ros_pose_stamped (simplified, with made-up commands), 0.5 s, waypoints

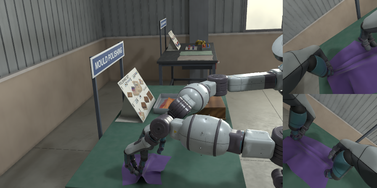R 868 368 46, 9 -1 -100, 100 2 9, 45, tips 21 25 153, 30 90 155, 6 90 154. L 900 547 47, 1 0 -100, -100 -2 -1, 0, tips 21 -48 155, 25 -65 155, 6 -60 153. Base. Camera 627 1549 733, 22 -92 -31, -98 -21 -6
right_pose: {position: {x: 0.8685, y: 0.3675, z: 0.0456}, orientation: {x: 0.700, y: 0.713, z: 0.029, w: 0.033}}
right_gripper: {position: 0.0446}
right_thumb: {thumb_x: 0.0215, thumb_y: 0.0251, thumb_z: 0.1534}
right_index: {index_x: 0.0301, index_y: 0.0901, index_z: 0.1546}
right_middle: {middle_x: 0.0060, middle_y: 0.0901, middle_z: 0.1545}
left_pose: {position: {x: 0.9001, y: 0.5466, z: 0.0473}, orientation: {x: -0.713, y: 0.701, z: -0.002, w: 0.002}}
left_gripper: {position: 0.0000}
left_thumb: {thumb_x: 0.0207, thumb_y: -0.0482, thumb_z: 0.1549}
left_index: {index_x: 0.0255, index_y: -0.0651, index_z: 0.1553}
left_middle: {middle_x: 0.0058, middle_y: -0.0598, middle_z: 0.1534}
base: {forward: 0.0000, left: 0.0000, turn_left: 0.000}

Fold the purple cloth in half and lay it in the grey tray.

right_pose: {position: {x: 0.8935, y: 0.3640, z: 0.0323}, orientation: {x: 0.700, y: 0.714, z: 0.000, w: 0.004}}
right_thumb: {thumb_x: 0.0214, thumb_y: 0.0252, thumb_z: 0.1536}
right_index: {index_x: 0.0300, index_y: 0.0901, index_z: 0.1544}
right_middle: {middle_x: 0.0060, middle_y: 0.0904, middle_z: 0.1543}
left_pose: {position: {x: 0.9001, y: 0.5466, z: 0.0472}, orientation: {x: -0.713, y: 0.701, z: -0.002, w: 0.002}}
left_thumb: {thumb_x: 0.0246, thumb_y: -0.0794, thumb_z: 0.1431}
left_index: {index_x: 0.0284, index_y: -0.0453, index_z: 0.1475}
left_middle: {middle_x: 0.0065, middle_y: -0.0544, middle_z: 0.1507}
base: {forward: 0.0000, left: -0.0002, turn_left: 0.000}
